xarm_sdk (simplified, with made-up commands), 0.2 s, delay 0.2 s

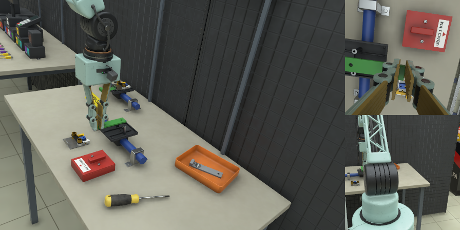R 740 -281 129, 1 -1 -100, -93 35 -1, 11. Base. Camera 87 -854 651, 81 36 -47, 48 -86 16
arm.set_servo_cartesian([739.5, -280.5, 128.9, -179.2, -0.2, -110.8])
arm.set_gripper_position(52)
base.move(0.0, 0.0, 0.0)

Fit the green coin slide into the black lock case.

arm.set_servo_cartesian([736.3, -279.9, 123.2, -179.9, 0.1, -110.7])
arm.set_gripper_position(1)
base.move(0.0, 0.2, 0.0)
